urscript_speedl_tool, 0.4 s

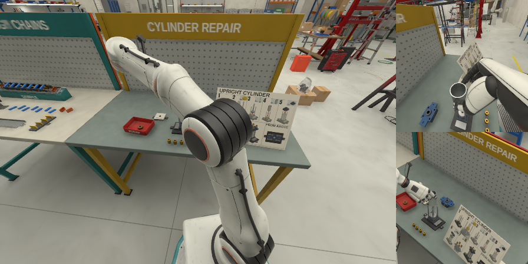R -88 302 640, 7 78 62, 99 0 -11, 29, tips 20 32 176, 21 101 178, 9 64 89, -14 61 79, -31 59 72. Base. Camera 589, 0 69 73, 100 0 0

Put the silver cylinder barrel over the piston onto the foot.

speedl(in_tool([-0.015, -0.001, 0.018, 0.00, 0.00, 0.00]), a=5)
rq_move(228)
set_thumb([0.000, 0.000, 0.000])
set_index([0.000, 0.000, 0.000])
set_middle([0.000, 0.000, 0.000])
set_ring([0.000, 0.000, 0.000])
set_little([0.000, 0.000, 0.000])
set_base([0.000, 0.000, 0.000])
